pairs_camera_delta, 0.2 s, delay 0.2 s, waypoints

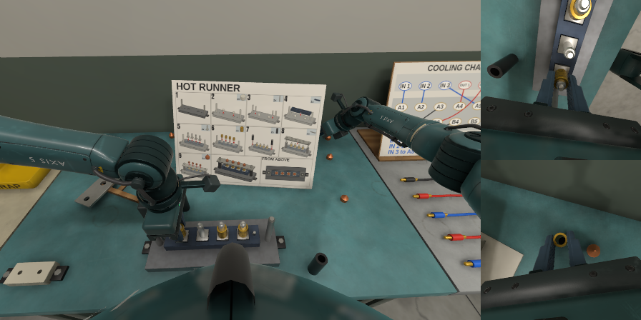R 291 -98 769, -32 22 92, 84 -38 38, 21. L -133 149 435, 0 70 71, 4 71 -70, 21. Base. Camera 508, 0 -70 -71

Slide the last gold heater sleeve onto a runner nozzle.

R: position x=+0 y=+0 z=+0 rotation rx=-0.1 ry=-0.3 rz=-0.3 grip=-21 | L: position x=+0 y=+6 z=+6 rotation rx=+0.2 ry=-0.2 rz=-0.5 grip=-21 | base forward=+0 left=+0 turn_left=+0.0
